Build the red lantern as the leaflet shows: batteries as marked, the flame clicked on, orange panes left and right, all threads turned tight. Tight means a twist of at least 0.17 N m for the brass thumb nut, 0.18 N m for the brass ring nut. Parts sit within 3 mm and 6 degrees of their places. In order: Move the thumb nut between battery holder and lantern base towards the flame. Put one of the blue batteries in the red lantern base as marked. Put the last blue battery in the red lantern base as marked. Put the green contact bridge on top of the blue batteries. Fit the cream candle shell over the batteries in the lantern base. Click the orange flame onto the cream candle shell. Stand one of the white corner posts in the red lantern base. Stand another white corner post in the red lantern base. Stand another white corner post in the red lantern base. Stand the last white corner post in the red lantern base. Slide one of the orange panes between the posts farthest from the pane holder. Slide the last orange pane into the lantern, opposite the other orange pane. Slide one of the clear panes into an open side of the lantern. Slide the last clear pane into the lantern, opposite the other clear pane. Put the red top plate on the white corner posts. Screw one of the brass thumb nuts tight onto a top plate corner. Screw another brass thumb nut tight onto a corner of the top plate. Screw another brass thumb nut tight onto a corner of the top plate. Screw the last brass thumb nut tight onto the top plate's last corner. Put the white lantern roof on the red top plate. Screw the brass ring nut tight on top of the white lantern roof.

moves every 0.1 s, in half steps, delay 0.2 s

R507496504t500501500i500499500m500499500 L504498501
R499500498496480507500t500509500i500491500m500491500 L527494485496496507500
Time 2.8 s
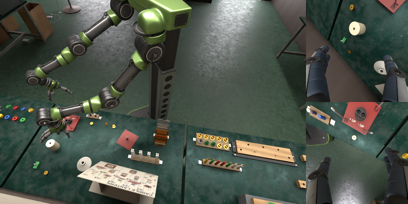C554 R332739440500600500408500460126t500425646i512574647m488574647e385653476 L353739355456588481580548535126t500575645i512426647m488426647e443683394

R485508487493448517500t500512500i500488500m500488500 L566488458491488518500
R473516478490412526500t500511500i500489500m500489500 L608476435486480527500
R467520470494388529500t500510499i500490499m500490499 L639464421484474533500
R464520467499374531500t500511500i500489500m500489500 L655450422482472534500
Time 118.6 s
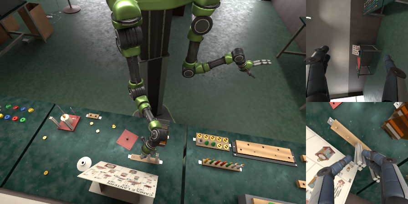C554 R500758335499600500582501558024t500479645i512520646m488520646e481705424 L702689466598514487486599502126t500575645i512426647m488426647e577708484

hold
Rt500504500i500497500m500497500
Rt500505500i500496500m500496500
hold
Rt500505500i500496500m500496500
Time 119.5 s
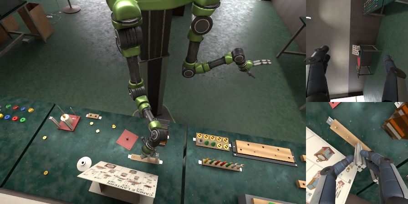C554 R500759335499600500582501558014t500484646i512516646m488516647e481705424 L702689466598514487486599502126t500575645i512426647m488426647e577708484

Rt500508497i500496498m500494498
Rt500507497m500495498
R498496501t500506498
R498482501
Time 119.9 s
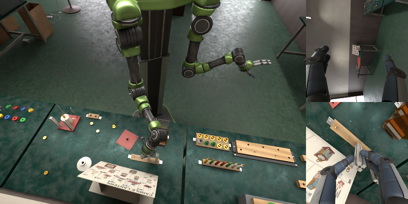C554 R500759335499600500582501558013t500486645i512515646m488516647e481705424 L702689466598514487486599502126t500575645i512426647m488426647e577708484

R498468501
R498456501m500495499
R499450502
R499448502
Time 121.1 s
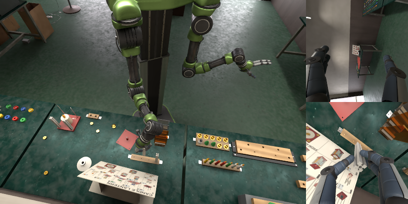C554 R490741340500600500586500551012t500486645i512515646m488516647e479706427 L703689466598514487486599502126t500575645i512426647m488426647e577708484

R345472583502544501500t500507497i500494498m500493497
R345472583501548502500t500508497
R345472583501550502500
R345472583501552502500
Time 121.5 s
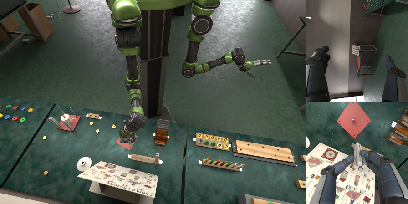C554 R467737352501600500595499531012t500486645i512515646m488515647e474707438 L702689466598514487486599502126t500575645i512426647m488426647e577708484

R345472583501554502500
R345472583501556502500
R343472582501556502500
R343472584501556502500
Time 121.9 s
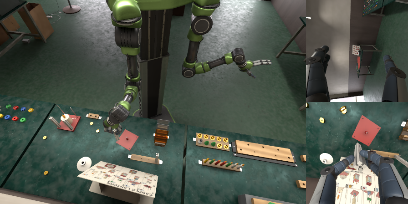C554 R443732364500600500600500504012t500486645i512515646m488515646e473708444 L702689466598514487486599502126t500575645i512426647m488426647e577708484

R343472582501556502500
R343472584501554502500
R343472584501552502500
R343472584501548502500
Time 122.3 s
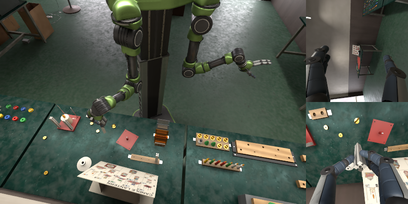C554 R418728377501600500596499474012t500486645i512515646m488515646e473708442 L702689466598514487486599502126t500575645i512426647m488426647e577708484

R343470584501546502500
R343470584501544502500
R343470584501540502500
R341470584501536502500
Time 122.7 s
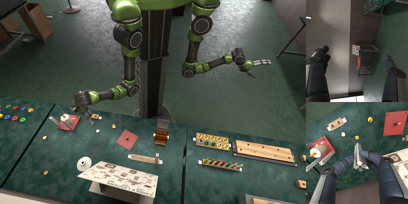C554 R397724388501600500588500452012t500486645i512515646m488515646e466707435 L702689466598514487486599502126t500575645i512426647m488426647e577708484

R341470584502534501500
R343470584502532501500
R343470584501528502500
R343470584501526502500
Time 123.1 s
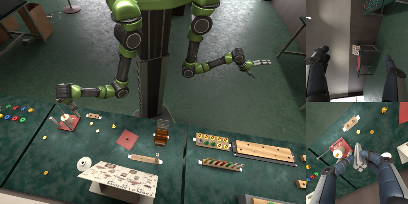C554 R370719402501600500574500433012t500486645i512515646m488515646e451704429 L702689466598514487486599502126t500575645i512426647m488426647e577708484

R343470582501524502500
R350470580501520502500
R362474575501518502500
R387488561499514502500
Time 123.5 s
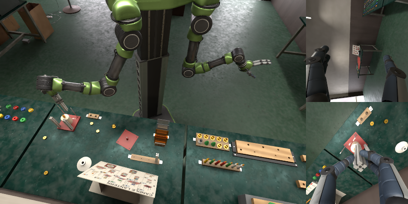C554 R348716413501600501565500424012t500486645i512515646m488515646e432697427 L702689466598514487486599502126t500575645i512426647m488426647e577708484

R417502545499510502500
R451506528
R475504514
hold
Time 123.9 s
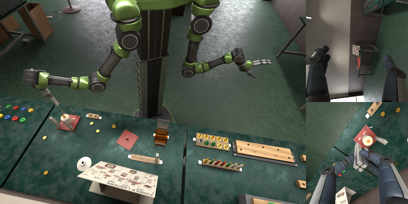C554 R328714424501600501558500419012t500486645i512515646m488515646e417688429 L702689466598514487486599502126t500575645i512426647m488426647e577708484

hold
hold
hold
hold
R502498501
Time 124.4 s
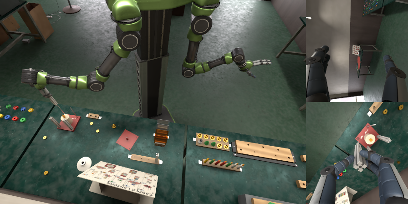C554 R326715425500600501558500418012t500486645i512515646m488515646e415686429 L702689466598514487486599502126t500575645i512426647m488426647e577708484

R504498499
R504496499
hold
hold
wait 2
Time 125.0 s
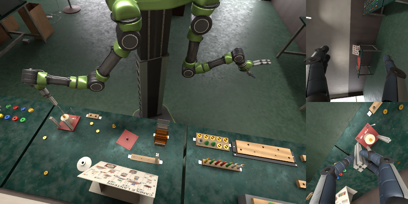C554 R326714425500600501558501418012t500486645i512515646m488515646e415686429 L702689466598514487486599502126t500575645i512426647m488426647e577708484

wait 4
Rt500507498i500493498m500493498
R501502502499502498500
R503506505497504495500t500505498i500494498m500494498
R503510505t500504498i500496498m500495498
R503512505
R501514502
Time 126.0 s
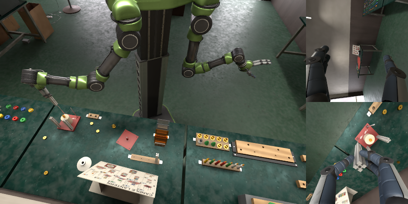C554 R326715425501600500557499418012t500486645i512514646m488515646e415686429 L702689466598514487486599502126t500575645i512426647m488426647e577708484

R501514502t500505499
R502514501
R502512501
R502510501
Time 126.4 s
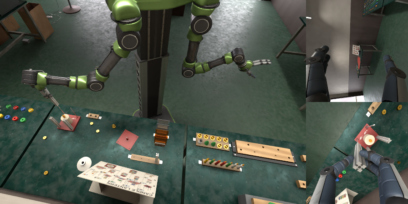C554 R326717425503600500556498417012t500485645i512514646m488515646e415686429 L702689466598514487486599502126t500575645i512426647m488426647e577708484

R502498501t500507498i500496499
R502496501m500495499
Ri500496499
hold
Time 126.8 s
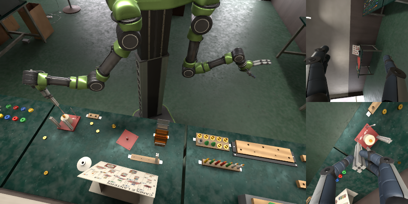C554 R326718425502600500556498417012t500485646i512514645m488515646e415686429 L702689466598514487486599502126t500575645i512426647m488426647e577707484

Rm500494498
hold
R504496501t500505498i500496499m500495499
R504486501
R502476501
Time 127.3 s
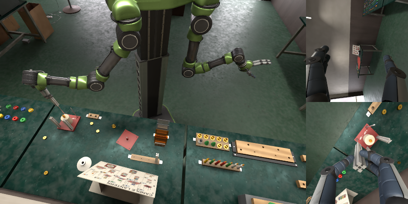C554 R326718425503600500556498417012t500485646i512514646m488515646e415686429 L702689466598514487486599502126t500575645i512426647m488426647e577708484

R502478501m500495498
hold
R501492502
hold
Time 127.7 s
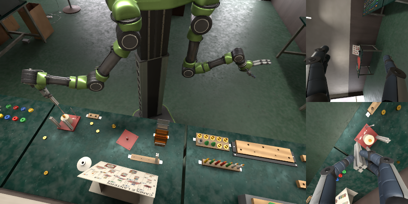C554 R326715425502600500556498417012t500485645i512514646m488515647e415686429 L702689466598514487486599502126t500575645i512426647m488426647e577708484

hold
hold
hold
hold
hold
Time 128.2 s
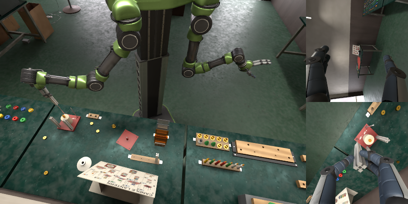C554 R326715425503600500556498417012t500485645i512514646m488515646e414686429 L702689466598514487486599502126t500575645i512426647m488426647e577708484

hold
R501498502
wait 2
R501500502
R501502502498502501500
R501506502497502503500
R502510501497502503500
R502512501
R502514501
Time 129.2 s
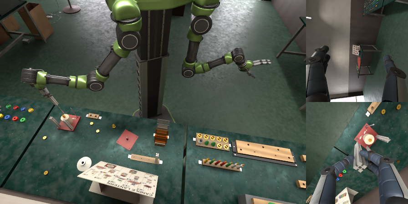C554 R326715425502600499556498417012t500485645i512514646m488515646e415686430 L702689466598514487486599502126t500575645i512426647m488426647e577708484

R502514501
R502514501
R501512502
R501508502
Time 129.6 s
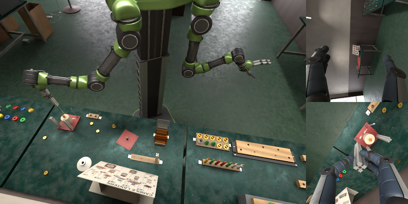C554 R326718425501600498555498417012t500485645i512514646m488515646e416687430 L702689466598514487486599502126t500575645i512426647m488426647e577708484

R501504502
hold
hold
hold
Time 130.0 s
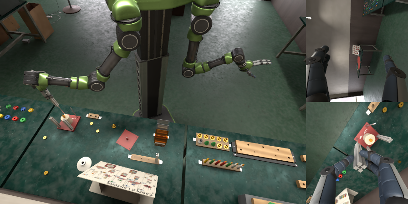C554 R326719425501600498555498417012t500485645i512514646m488515646e416687430 L702689466598514487486599502126t500575645i512426647m488426647e577708484

R502516501
R502536501
R504562501
R502582501
R502600501
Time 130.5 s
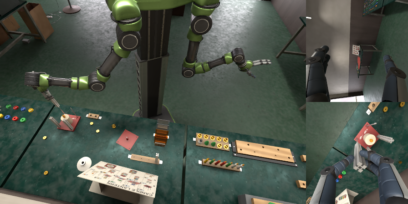C554 R326723425501600498555498417012t500485645i512514646m488515646e416688430 L702689466598514487486599502126t500575645i512426647m488426647e577708484

R502610501
R502614501t500506498
R504610501t500507498m500494498
R503596503t500508497i500495499m500493498
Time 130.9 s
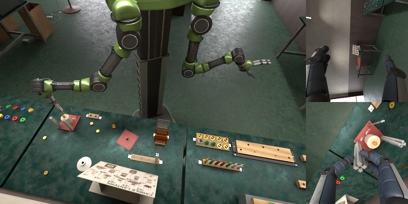C554 R326736425501600498555498417012t500485645i512514646m488515646e419689430 L702689466598514487486599502126t500575645i512426647m488426647e577708484

R501580502i500495498
R501560502
R502544501
R502528501t500506498i500496499m500494498
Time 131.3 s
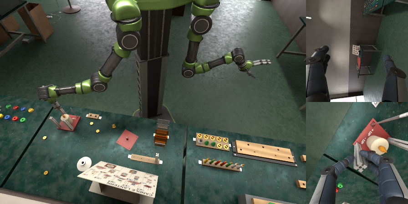C554 R326754425501600498555498417012t500486645i512514646m488515646e419690431 L702689466598514487486599502126t500575645i512426647m488426647e577708484

Rt500505498i500497499m500495498
hold
hold
hold
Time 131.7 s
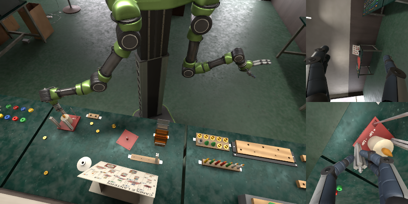C554 R326758425501600498555498417012t500485645i512514646m488515646e419689430 L702689466598514487486599502126t500575645i512426647m488426647e577707484

Rt500503499i500498499m500498499
Rt500500501i500500501m500500501
Rt500498500i500502500m500502500
Rt500497500i500503500m500503500
Rt500496500i500504500m500504500
Rt500496500i500504500m500504500
Rt500496500m500502500
hold
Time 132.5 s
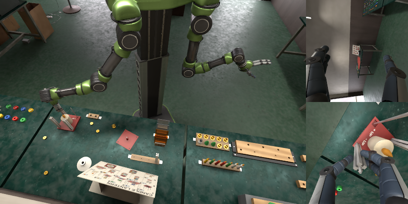C554 R326759425501600498555498417018t500482646i512517646m488518646e419689430 L702689466598514487486599502126t500575645i512426647m488426647e577708484

hold
Ri500501500
R501490502
R501476502
R501462502
R502454501
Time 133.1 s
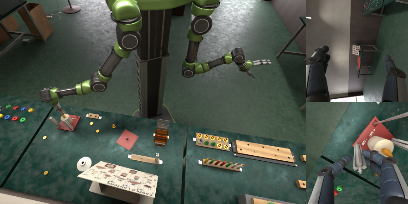C554 R326759425501600498555498417024t500478646i512520646m488520646e419689430 L702689466598514487486599502126t500575645i512426647m488426647e577708484

R504446499
R509436496
R531428486500498500500
R565420469500494500500
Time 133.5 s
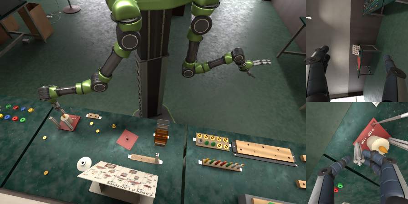C554 R326753425501600498555498417024t500478646i512520646m488520646e420690431 L702689466598514487486599502126t500575645i512426647m488426647e577708484

R603428452500490500500
R630446437500486500500
R649468428500482500500
R657486424501480498500
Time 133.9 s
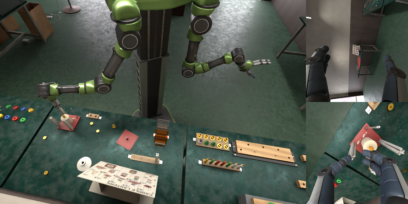C554 R334741421500600498557498418024t500478646i512520646m488520646e427694430 L702689466598514487486599502126t500575645i512426647m488426647e577708484

R659496425501476498500
R659502425501474498500
R659504425499472498500
R661506423498470499500
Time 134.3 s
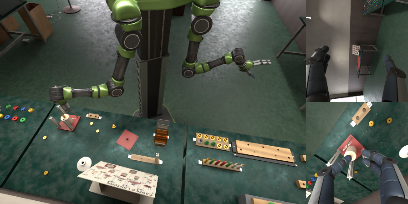C554 R358737409500600499565499424024t500478646i512520646m488520646e445702431 L702689466598514487486599502126t500575645i512426647m488426647e577708484

R659506423498466499500
R661506423500462500500
R659504425501460498500
R659506425501456498500
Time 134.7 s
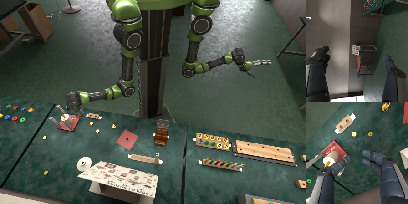C554 R379737398500600499575499434025t500478646i512520646m488520646e462707435 L702689466598514487486599502126t500575645i512426647m488426647e577708484

R659506425499452498500
R659506423499450498500
R657506422498446499500
R657506422498444499500
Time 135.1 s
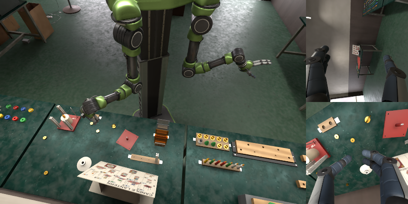C554 R407738385500600500589500455025t500478646i512520646m488520646e473708443 L702689466598514487486599502126t500575645i512426647m488426647e577708484

R659506425501442498500
R659506425501442498500
R659506423501444498500
R659506423499444498500
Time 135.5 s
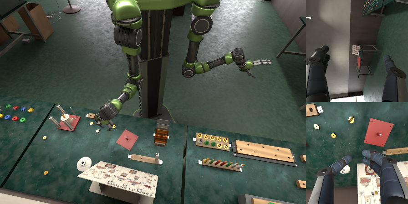C554 R429739374499600499598501479025t500478646i512520646m488520646e475707448 L702689466598514487486599502126t500575645i512426647m488426647e577708484

R659506423499446498500
R659506423499448498500
R659506423499450498500
R660504421499452498500
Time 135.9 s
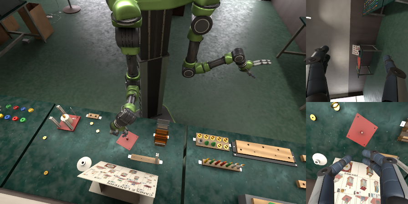C554 R457740360499600500599501513025t500478646i512520646m488520646e473707446 L702689466598514487486599502126t500575645i512426647m488426647e577708484

R660504421501456498500
R660504421501460498500
R657504424501464498500
R649504428499468498500
